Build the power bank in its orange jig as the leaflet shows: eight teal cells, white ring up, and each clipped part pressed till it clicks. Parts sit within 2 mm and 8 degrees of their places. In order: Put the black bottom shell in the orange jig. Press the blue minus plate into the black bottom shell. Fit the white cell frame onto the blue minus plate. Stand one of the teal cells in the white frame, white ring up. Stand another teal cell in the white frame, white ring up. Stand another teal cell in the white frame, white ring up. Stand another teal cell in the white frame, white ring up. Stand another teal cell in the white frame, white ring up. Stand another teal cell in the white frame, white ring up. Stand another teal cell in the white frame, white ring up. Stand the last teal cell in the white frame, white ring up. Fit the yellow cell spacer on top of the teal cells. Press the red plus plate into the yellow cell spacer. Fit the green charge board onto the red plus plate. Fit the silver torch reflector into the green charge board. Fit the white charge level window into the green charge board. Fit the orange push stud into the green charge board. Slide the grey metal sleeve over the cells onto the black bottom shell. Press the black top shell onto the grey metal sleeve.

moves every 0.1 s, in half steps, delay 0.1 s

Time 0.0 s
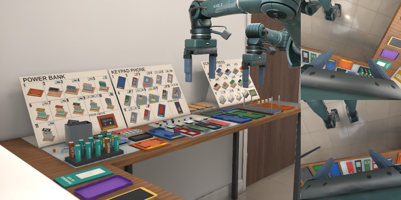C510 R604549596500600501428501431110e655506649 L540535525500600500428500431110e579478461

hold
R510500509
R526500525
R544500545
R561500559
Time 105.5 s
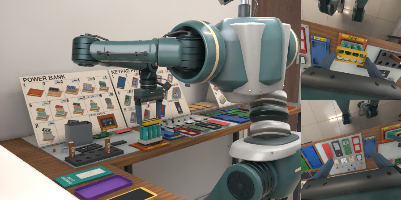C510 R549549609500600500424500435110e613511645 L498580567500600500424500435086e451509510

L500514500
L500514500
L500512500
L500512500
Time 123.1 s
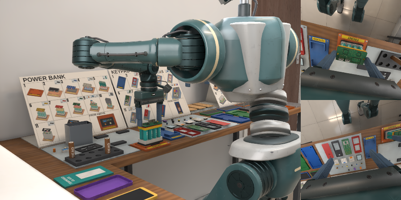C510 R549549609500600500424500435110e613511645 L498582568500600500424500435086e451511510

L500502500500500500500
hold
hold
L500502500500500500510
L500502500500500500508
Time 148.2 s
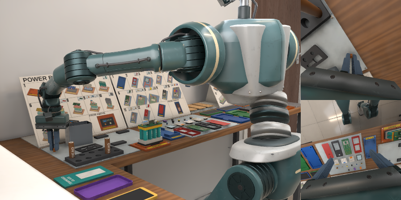C510 R549549609500600500424500435110e612512645 L411598550500600500400500507008e449517489

L582470511499480498500
L596474513499476498500
L602470514501472498500
L606468515500472500500
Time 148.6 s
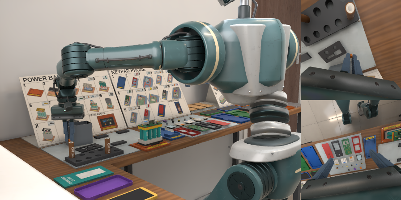C510 R549549609500600500424500435110e612512645 L429590552500600500400500491008e450514482

L606470515500472500500e499486498
L606470515501472498500e500486506
L606470515499472498500e498488514
L606470515499472498500e498488524
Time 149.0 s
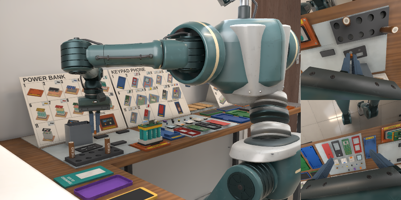C510 R549549609500600500424500435110e612512645 L453583556500600500405500469008e450511483

L605472517501472498500
L606470515501472498500
L604470515501472498500
L599478516500474500500
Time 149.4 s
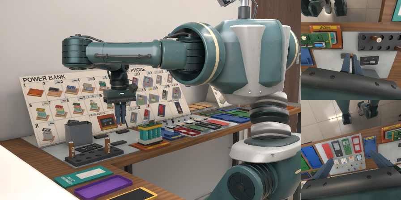C510 R549549609500600500424500435110e612512645 L476577559500600500414500450008e449509491

L593486514498476499500
L572492510499482498500e505488553
L546498506501488498500e505490534
L524500502e504498517
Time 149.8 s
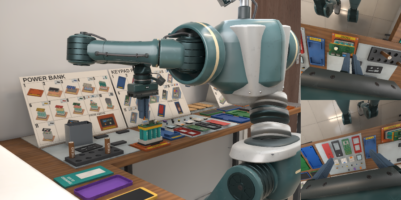C510 R549549609500600500424500435110e612512645 L494574562500600499422500437008e450507503

L508500502500498500500e500504506
Le499502502
hold
hold
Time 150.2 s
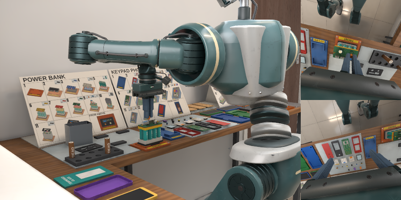C510 R549549609500600500424500435110e612512645 L496574562500600500424500435008e450507504

hold
hold
L496508499505500503500
L496516499511500507500
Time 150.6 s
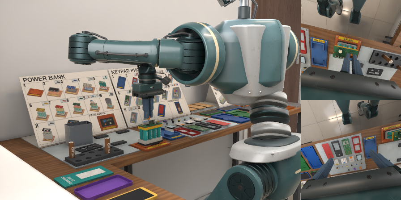C510 R549549609500600500424500435110e612512645 L496575562499600501424500435008e450508503

L499516498
L498514499
L500514500
L500512500
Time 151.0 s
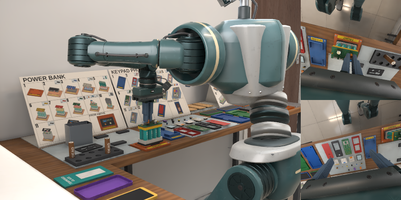C510 R549549609500600500424500435110e612512645 L496578562497600504424501435008e450509502

L500512500
L500512500
L500510500
L500514500
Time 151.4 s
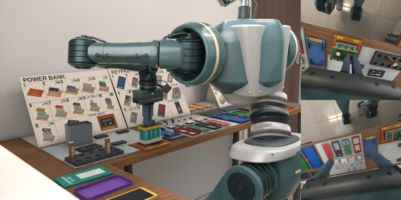C510 R549549609500600500424500435110e612512645 L496580562497600504424501436008e450510502

hold
hold
L500506500
L500500500
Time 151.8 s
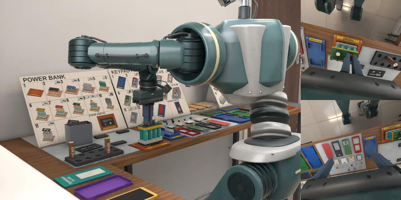C510 R549549609500600500424500435110e612512645 L496580562497600504424501436008e450510503

L500494500
L500488500
hold
hold
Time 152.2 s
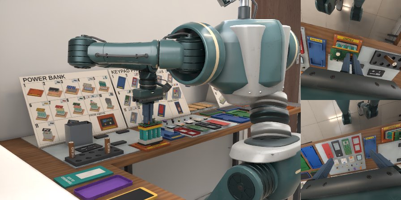C510 R549549609500600500424500435110e612512645 L496578562497600504424501435008e450510502

hold
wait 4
L500504500
L498508501
L498508501
